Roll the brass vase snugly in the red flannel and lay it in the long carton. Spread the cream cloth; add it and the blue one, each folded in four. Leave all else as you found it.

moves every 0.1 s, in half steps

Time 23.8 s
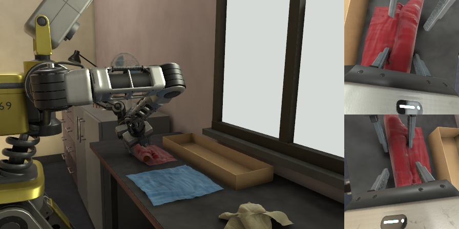C510 R466589541503575566581459542072e496511451 L460596557545579459414526456064e371522589

R503516512494500510500 L503510495500500500490
R503512510496500507500 L501504496
R502508506497500505500 L499502498500500500490
R501504504 L499500498500500500490
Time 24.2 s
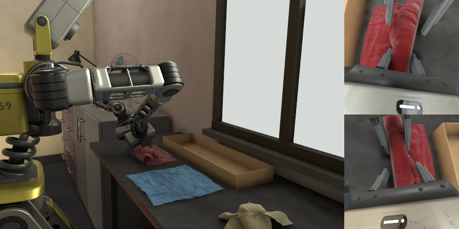C510 R467591543499577564583466543072e494510454 L461597557545579459414526456047e372522589

L500500500499500502490
R501506504 L501498502496500507490
R502508508501500498500 L502496501492500517490e526492503
R504512513503500495500 L505494503484500532500
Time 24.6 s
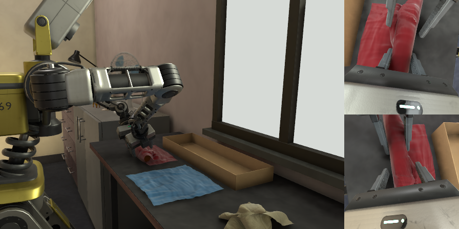C510 R467593544500577564583464543072e494511454 L461597557537581455412516455047e374522589

R506512515506500492496e496520509 L507492504477500544500
R509508516507500488500 L510494506470500556500
R512506513508500483497 L509494504468500563500
R513504511508500483500 L509492502469500561500
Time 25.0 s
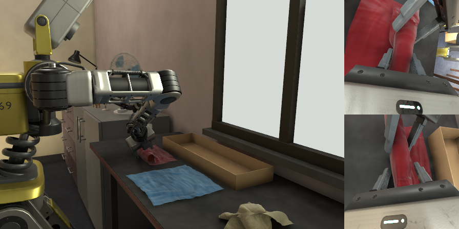C510 R469595548507573568579454541065e493516456 L463596558503578437416468457047e392523588

R513500509508500485500 L507492504475500551500
R509498508507500488500 L505492503483500534500
R504500505504502493476 L502496501490500517500
R501500502 L499498502496500507500
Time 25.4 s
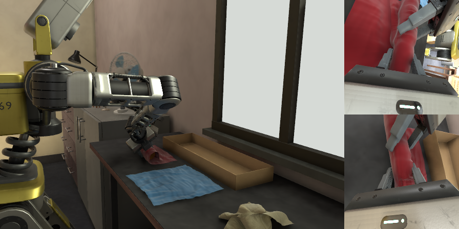C510 R470595549512570571576447539047e493520455 L464594558487569429425446462047e406527584

hold
L498500501
R502498499500500500490
R502498499499500498490
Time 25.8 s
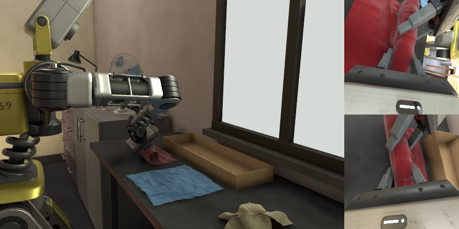C510 R470595549512570571576448539047e493520455 L464594558487569429425446462047e407527584

R502498499501500498490
hold
hold
hold
hold
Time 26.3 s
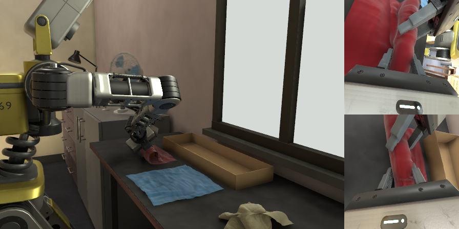C510 R470595549512570571575447539047e493520455 L464594558487569428425446462047e407527584

R502500499500500500500 L498500501500500500516
R502500499499500502500 L498502501502500499500
R500498500496500507500 L502502501504500493500
R498500501490500522500 L504502501512500478500
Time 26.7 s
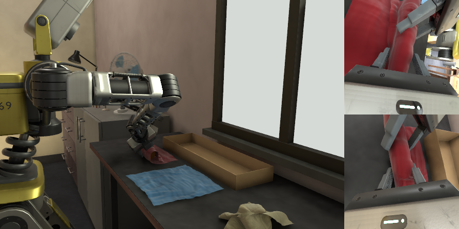C510 R471595549509572569578452540047e493518456 L464595558490571430423450460063e405527584

R498502501483500534500 L505502503517500466500
R498500501486500531500e478436531 L505500503516500468500
R501498502490500522500e474446532 L504498501510500478500
R501500498490500517500e479464522 L504498501510500483500
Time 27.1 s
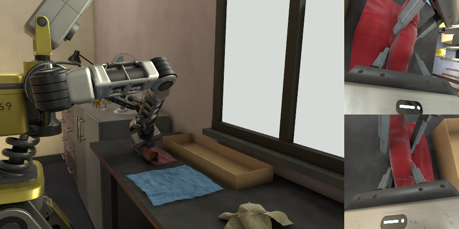C510 R471595549494579561585472545047e489507461 L465595559505579438415471456063e396524587

R502496501492502517500 L502500501510500483500
R503498503494502514500e505508495 L502500501508500483500
R501498504494500516500e518534482 L502500501508500483500
R500498500492500517500 L502500499508500483500
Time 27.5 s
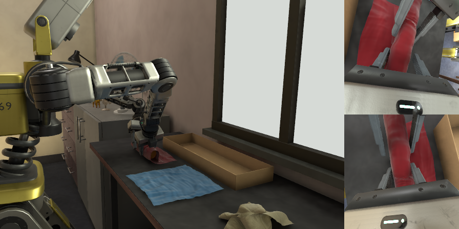C510 R471595549485581556588485545047e489508461 L466595559516581444412486455063e391523589

R499498498491500519500 L502502501509500481500
R502500499483500536500 L505502505519500463500
R504502501474500553500 L508502506528500444500
R504500499473500558500 L509498504529500442500e432490503
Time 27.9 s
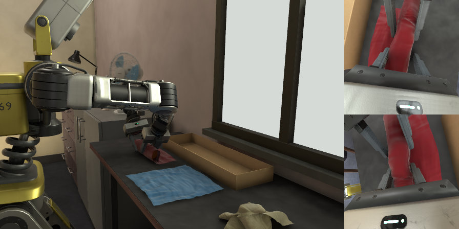C510 R472595550461581544588519545047e491524457 L467595560541580457413520455063e380523590

R500496500477500552500 L507498504526500447500
R500496500481500543500 L507496504523500456500
R501498502484500532500 L505498503517500466500
R501498502491500519500 L504498501510500478486
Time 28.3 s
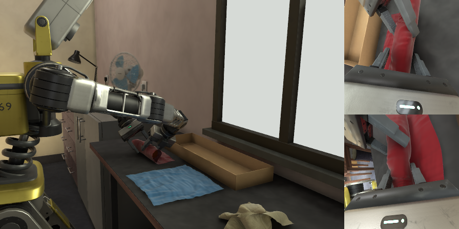C510 R472595550438572533578548540047e482534466 L468595560563571468423551461063e371522589

R502498499496500507500
hold
L500498500500498500497
L501498502500498500490
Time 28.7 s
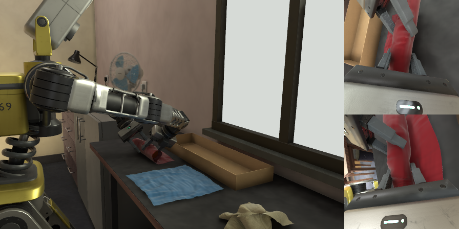C510 R472594550437571533577550540047e479534468 L468595560565570469425553461047e370522589

hold
L502498501500500500490
L500498500499500498490
hold
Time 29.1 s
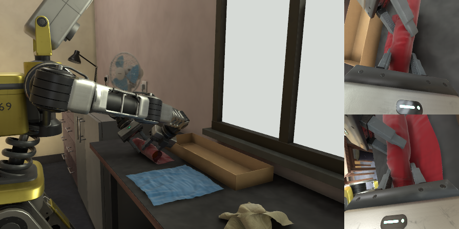C510 R472594550437571533577550540047e479534468 L468595560565569469425553461047e370522589

L501500502
L502500501500500500500
hold
L500498500
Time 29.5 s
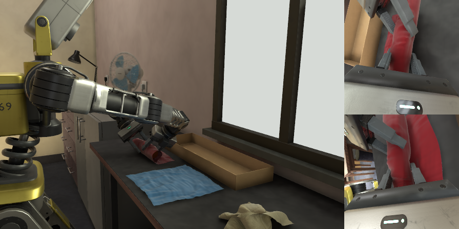C510 R472594550438571533577550539047e479534468 L468595560565569469425553461047e370522589

hold
hold
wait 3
Re494512502
hold
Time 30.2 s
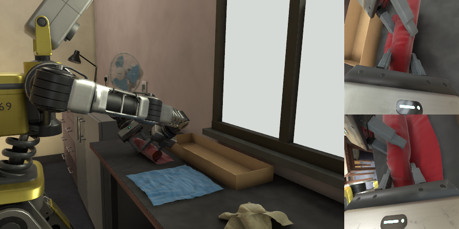C510 R472594550438571533577550540047e479535468 L468595560565569469425553461047e370522589

R498502499e496516501
Re496518499
R498502499500500500516
R499500498501500498500 L501498502499500502500
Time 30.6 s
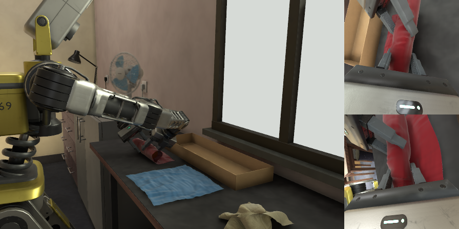C510 R472595550437571533577550539051e478538467 L468595560565570469425553461047e370522589

R500502500502498493500 L501498502496500507500
R504502501509500481500e528512465 L500500500489500520500
R505500503515500467500 L499502498483500534500
R507500502524500454500 L499502496476500548500
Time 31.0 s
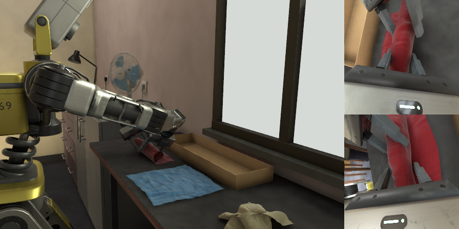C510 R472595550448577537583536542063e484540461 L468595561554576464418538458047e374522589

R505500503528500444500 L498500499471500558500
R504500501531500439500e540482449 L498500499466500564500
R502498501532500437500 L498498499465500566500
R501498504533498439500 L495498497468500563500
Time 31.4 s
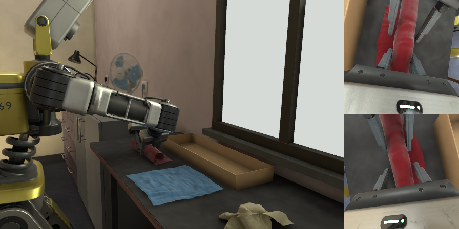C510 R474595550484582555589487545063e493536450 L468595560517581444412488455047e392523588

R501498504530498444500 L496498499469500561500
R501498502524498454500 L498498499475500551500
R502496501518500468486 L499496498483500536500
R502496501511502480500 L498498501491500519500
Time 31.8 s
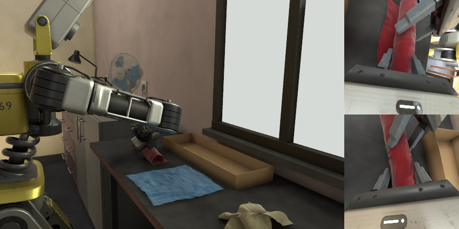C510 R474595551508572568578453541063e493537447 L468595560491572431423451460047e409528582

hold
R502500501501500498500 L498500501498500501500
L498498501
hold
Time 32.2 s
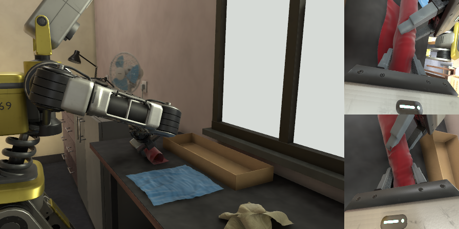C510 R474595551512569571575447539049e493539447 L468595560487569428425446461047e411529582

hold
hold
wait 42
R500500500500500500490
R500500500500500500490
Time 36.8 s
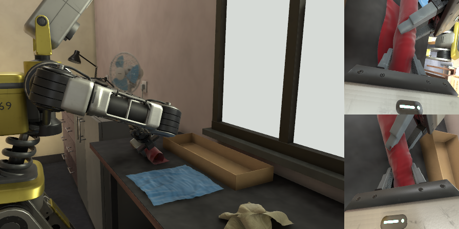C510 R474595551512570571576447539047e493539447 L468595560487569429425446461047e410528582

R500500500500500500490
R500500500500500500490
R500500500500500500490
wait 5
L500500500500502500516
R500500500499500502500 L500500500501502498500
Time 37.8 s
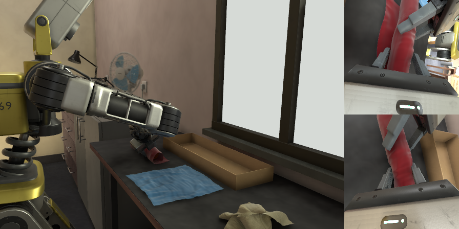C510 R474595551512570570576448539047e493539447 L468594560487569429425446462063e411528582

R501498502496500507500 L500502500504500493500
R498498501489500520500 L501504502510500478500
R498500499483500534500 L501502502519500463500e437474528
R499500498478500546500e498496509 L501502502526500451500
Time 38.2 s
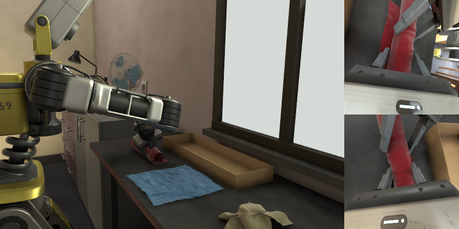C510 R474595551499578563584466543047e494534449 L468595560501577436416466457063e403526585

R498498499474500553500e488524508 L502502501528498444500
R493500498471500560500 L505500503531500439500
R494498500470500563500 L505498503533500434500
R494498500471500560500 L504500501533500439500
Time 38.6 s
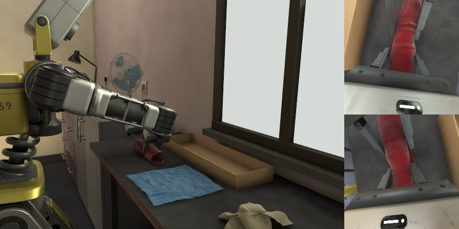C510 R474595550468582547589509545047e489539453 L468595561534582453412511455063e383522589

R493496498475500553500 L504498499531498448500
R497498497479500543500 L504500499530496458500
R499498498486500531500 L503500497529494477500
R500500500491502519500 L505502495527490492500
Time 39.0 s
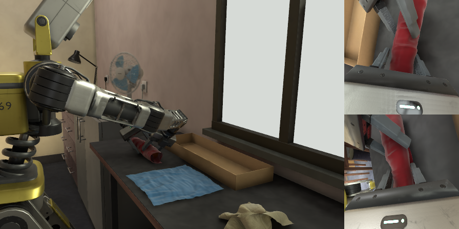C510 R473595550441573534579545541047e480540465 L469595560559577475421547460063e374521589

R502500499493502512500 L507502494526488497497
R500498500496500507500 L507504494535482507500
L510506493545472520500
R502500499 L513504494543468521500
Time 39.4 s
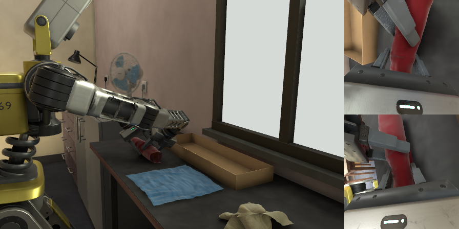C510 R472595550437571532577550540047e476538470 L470596559555584501423551462060e380523589

L511502495535472515492
L504500499522482510500e556504492
L502500499510492506475
hold
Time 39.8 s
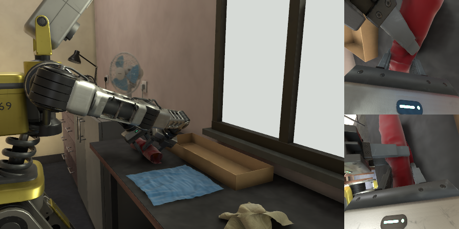C510 R473595550438571532577550540047e476538470 L471596558546586523424551460047e393525588

hold
hold
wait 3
R499500498500500500512
R501496498
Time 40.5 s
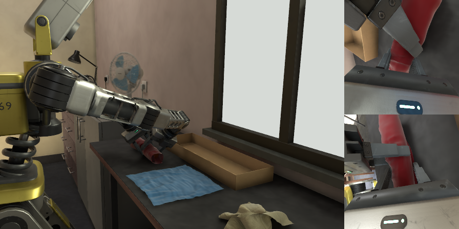C510 R473595550438571532577550540059e476538469 L471596558546586523424551460047e393525588

R507492496500500500510
R520478490
R532464482 L500496500
R546450466496504499500 L502484499
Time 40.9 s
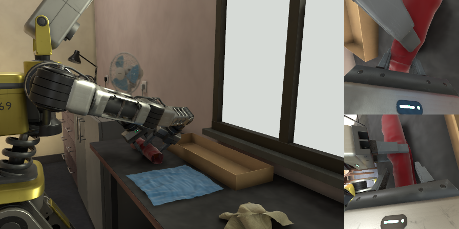C510 R478589547438571532577550539070e480537467 L471596558546586523424551460047e393525588

R554444449491508498504 L507466502
R561444429486516496500 L514444504501500502500
R560450410481522491506 L524426506499500502500
R560454398476526490500 L543424504497500505500
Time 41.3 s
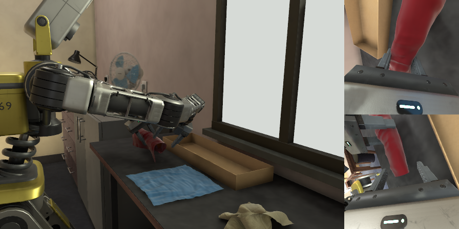C510 R491577531446578531584549522080e494532449 L475583559544587523423550460047e393521588

R561460393476528490506 L561434501498500507500
R565470392476530490500 L579450500496498507500
R566480390476532488506 L593462499496498507500
R568488389478532488500 L598470499496498507500e586480465
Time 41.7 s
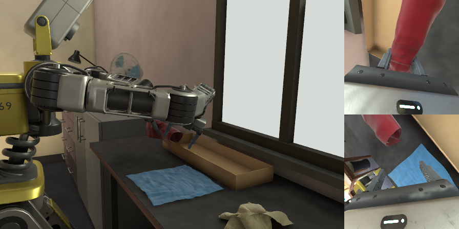C510 R505572507461587528590543493092e503525426 L493573559538590520421544458048e407516585

R572492388480532487505 L595478506497498505500
R572494388480534489500 L592494517499500502500
R572494388482534488506 L588512531499500502500
R572494388484534486500 L584526539
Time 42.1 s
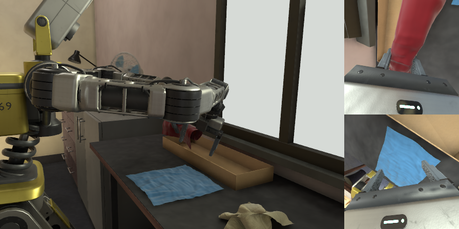C510 R521570483476594524588532465103e503520407 L513574564535592519419540456048e423515576

R572494388485534485506 L576536541
R572494388485536485500 L562548534500500500500
R572494388487536485500 L545556527499500504500
R572492388489536484500 L521562515496500509500
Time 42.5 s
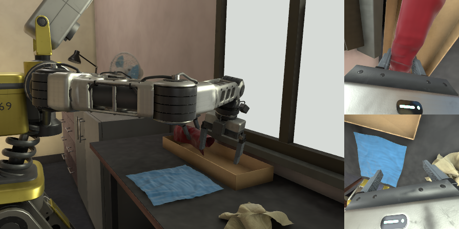C510 R537569459493598519578518440109e500517391 L525584570533593517418537456048e434521565

R574494387489536484500 L499562502495500512500
R574494387491536484500 L484554494493500512500
R572492388493536483500e476488453 L478542490493500512500
R567490394495534483500e478488460 L476530488493500512500
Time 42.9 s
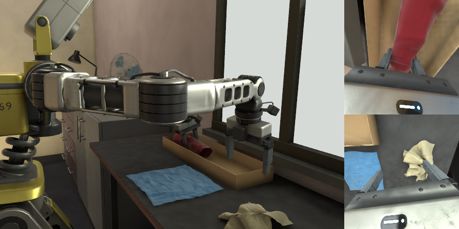C510 R551568438507599514563507423109e495515380 L522594569525596513416528454048e438527560

R562492403496532485500e481492470 L478522490495500512500
R548496426497524488500 L484514494496500509500
R531496454498516492500 L490506494497500505500
R515498479 L495500497
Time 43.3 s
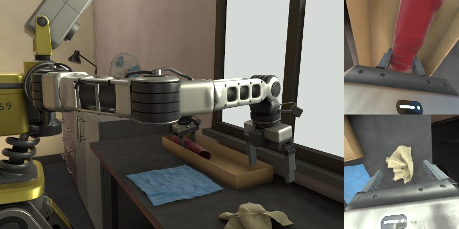C510 R561566421518598510547500412109e492514375 L519597567519598510414521454048e438529559

hold
R500500500
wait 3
L501500502500500500504
hold
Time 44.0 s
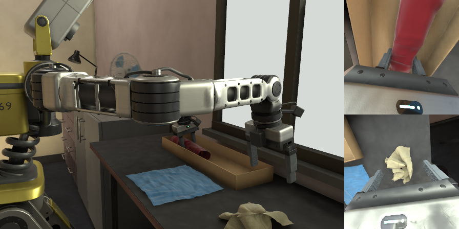C510 R562566421518598510547500412109e492514375 L519597567519598510414521454048e438529560

L502500499500500500510
L500490500
L498480499
L493462498
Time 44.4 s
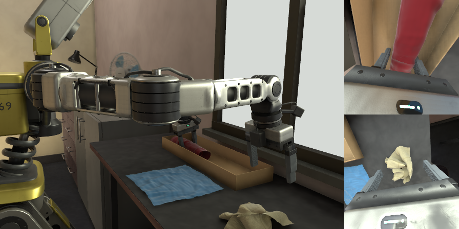C510 R562566421518598510547500412109e492514375 L519595567519598510414521453058e437527560

L488448493
L478432488
L468426484501500502511
L466430483
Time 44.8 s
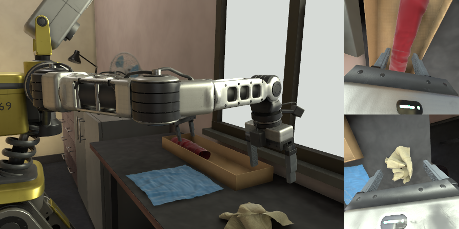C510 R561566421518598510547500412109e492514375 L514582565519598510414521454069e433520567

L470444483
L480466489
L492486494498500501500
hold
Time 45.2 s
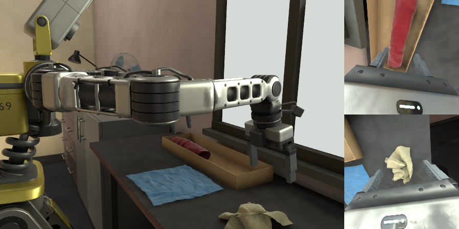C510 R561566421518598510547500412109e492514375 L510573562518598510414521454069e429516571

hold
hold
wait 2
R511514501497484503500
R523532500491466507460
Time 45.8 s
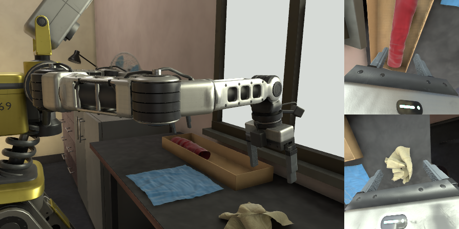C510 R562567421517598509551499414109e493514376 L510574562518598510414521453069e429516571

R533558499485444513500
R537578500482426516460
R529592500483430515465
R516596499487444512500
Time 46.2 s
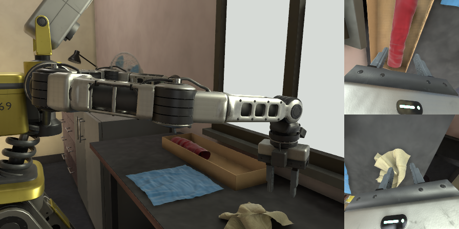C510 R569580421505600504581498442044e500520393 L510574562518598510414521453069e429516571

R508586498493468506500
R501570498499486502500
R501552498 L498500501
R500538500
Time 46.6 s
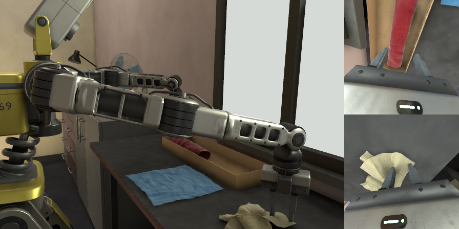C510 R570598420500600500592501460034e502528403 L510574562518598510414521454069e429516571

R501522502
R500512500499500498497
hold
hold
